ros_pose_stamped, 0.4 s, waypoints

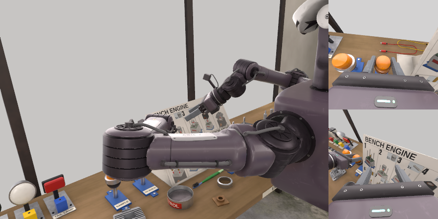R 535 25 247, 67 46 -58, 57 -82 0, 69. L 575 258 126, 77 0 -64, 0 -100 0, 44. Base. Camera -197 699 618, 76 -56 -33, -61 -79 -6
right_pose: {position: {x: 0.5348, y: 0.0254, z: 0.2470}, orientation: {x: -0.848, y: -0.263, z: -0.440, w: 0.137}}
right_gripper: {position: 0.0686}
left_pose: {position: {x: 0.5754, y: 0.2579, z: 0.1259}, orientation: {x: -0.905, y: -0.001, z: -0.425, w: 0.001}}
left_gripper: {position: 0.0442}
base: {forward: 0.0000, left: 0.0000, turn_left: 0.000}

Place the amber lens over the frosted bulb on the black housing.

right_pose: {position: {x: 0.5347, y: 0.0254, z: 0.2469}, orientation: {x: -0.848, y: -0.263, z: -0.440, w: 0.137}}
left_pose: {position: {x: 0.5747, y: 0.2575, z: 0.1162}, orientation: {x: -0.905, y: -0.001, z: -0.426, w: 0.001}}
left_gripper: {position: 0.0602}
base: {forward: -0.0001, left: 0.0000, turn_left: 0.000}
